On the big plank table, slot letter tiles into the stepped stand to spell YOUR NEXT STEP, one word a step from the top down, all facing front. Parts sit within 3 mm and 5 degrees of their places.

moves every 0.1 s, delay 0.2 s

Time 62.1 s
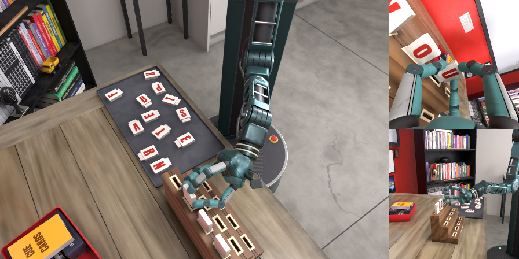C552 R494660330416506447452448571034t500474652i516509648m473516652e545654438

R500507500t499527485i483492491m533476478
R500507500t499527486i483491491m532476479
R500505500t499527486i483492491m532476479
Rt499527486i483492491m532476479
R500502500t499527486i483492491m532476478
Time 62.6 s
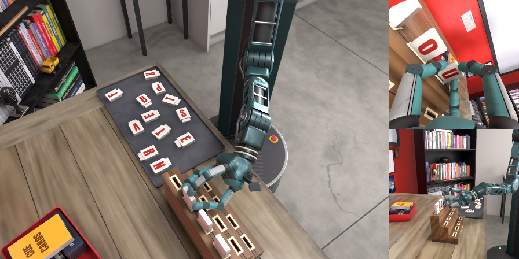C552 R494663330416507447452448570034t500474652i516509649m473516652e545654438

Rt499527486i484492491m532476478
Rt499527486i484492491m532476479
Rt499527486i484492491m532476479
R500500500t499527486i484492492m532476479
Rt499527486i484492492m532476479
Rt500514494i492496496m517487492
Rt500501500i499500500m501500500
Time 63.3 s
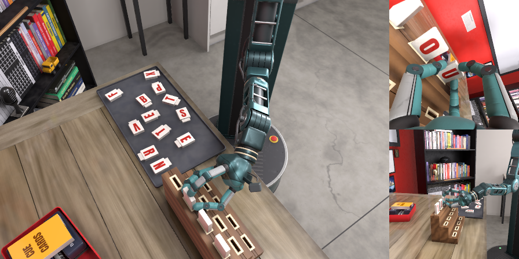C552 R494664330416507447452448570034t500474652i516509649m473516652e545654438

Rt500499500i501500500m499500500
Rt500499500i501501500m499501500
Rt500499500i502501500m499501500
Rt500498500i502501500m499501500
Rt500495500i509505502m497502500
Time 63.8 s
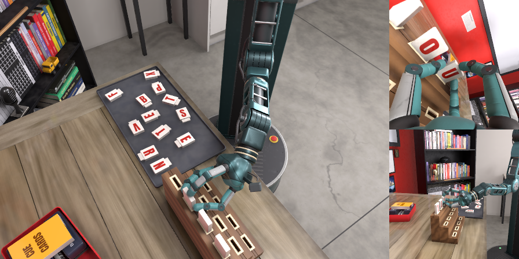C552 R494664330416507447452448570038t500471652i517510649m471517652e545654438

Rt500493500i510506502m496502500
Rt500496500i509505502m498501500
Ri506503502m501500500
R500499500t500498500i505503501m500500501
R500498500m501500500
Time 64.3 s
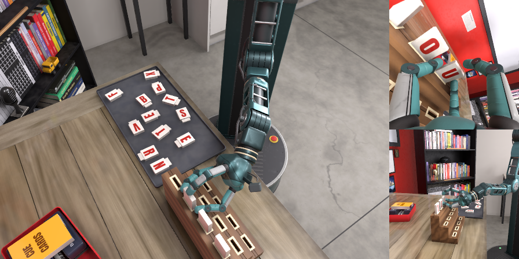C552 R494664330416507447452448570053t500465652i527515651m467519652e545654438

R503497502
R507496505
R513495508
R518493512
R515487518503501500500
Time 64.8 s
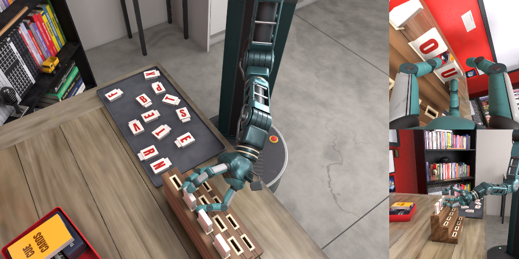C552 R496662331416507447451448570057t500463652i532518652m468518652e546654440

R504478526508502501500
R491470531517501505500
R482467533527497512500
R478470527534491518500
R476478517537485523500
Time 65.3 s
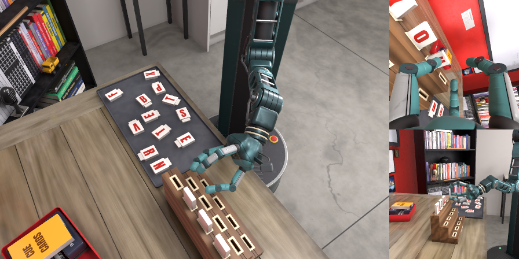C552 R499654341415511449454439564057t500463652i532518652m468518652e547655445

R473489506537482525500
R469499497537480525500
R464508492536480524500
R458516489536479524500
R452523490536478522500
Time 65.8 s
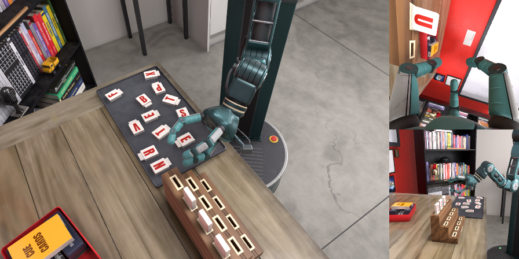C552 R487646349425516436477403504057t500463652i532518652m468518652e543654440

R446528494535477520500
R443530501533477517500
R442530510531477514500
R447527521527476511500
R455523533524474508500
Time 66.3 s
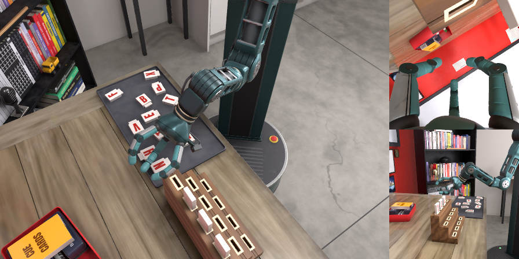C552 R463658345444535425522419446057t500463652i532518652m468518652e531650430

R474523541525472504500
R500526545530471500500
R519532545534472498500
R527536543538474497500
R525538542540477497500
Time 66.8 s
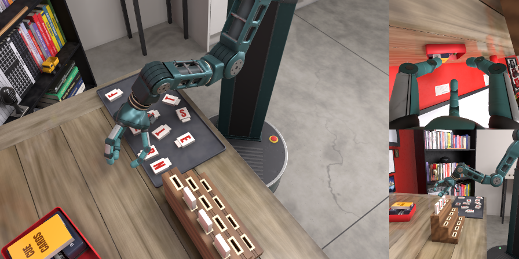C552 R446672362475566429559452435057t500463652i532518652m468518652e519647432

R521536541541480497500
R516531538538483498500
R510525531531487499500
R505522521520492500500
R502522510509497500500
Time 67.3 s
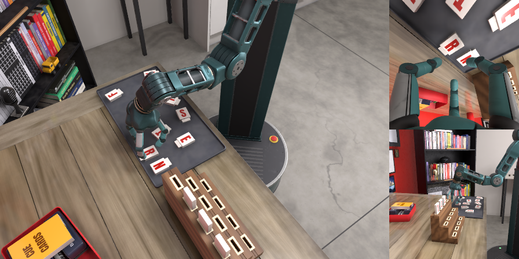C552 R459691385499598482582491443057t500463652i532518652m468518652e520647430

R501519502
R500510500500500500500
hold
hold
hold
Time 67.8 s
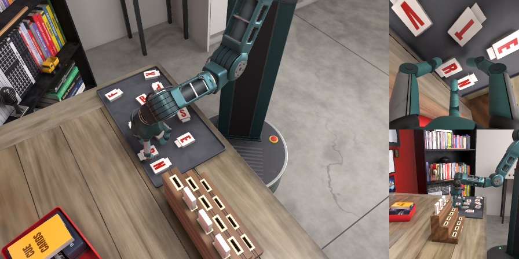C552 R460700391500600500586500448057t500463652i532518652m468518652e521647429

hold
R496500508506499500500
R493500515511499500500
R492500515511499500500
R495501510507499500500
R498504505
